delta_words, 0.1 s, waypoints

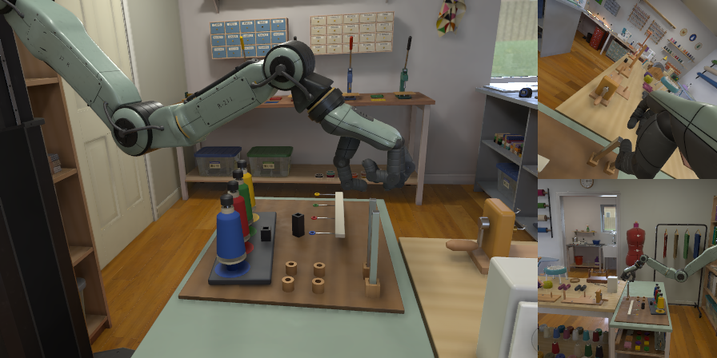R 175 240 630, 8 100 -2, 97 -9 -24, 12, tips 22 34 129, 23 79 130, 7 53 90, -14 48 80. Camera 1282, -1 31 95, 100 4 0

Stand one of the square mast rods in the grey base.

R down 2 away 1 tipaway 0 close 1t500500501i500499500m500500500r500500499
